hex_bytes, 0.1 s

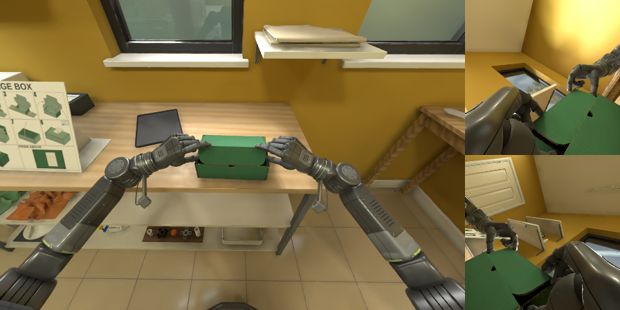R 96 360 382, -74 33 58, -51 -85 -16, 37, tips 12 11 124, 15 83 125, 6 43 74, -10 40 66, -22 39 60. L -93 361 389, 75 39 53, -52 84 12, 37, tips 12 -10 124, 15 -82 125, 6 -44 74, -9 -41 66, -21 -39 59. Base. Head 0 35. Camera 1275, 0 69 72, 100 0 0

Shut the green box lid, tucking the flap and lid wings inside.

7EF80382B9217E784798B8008008008008008008008008008008008008008008007FF7F88276ED7F879396B800800800800800800800800800800800800800800800800800800800800
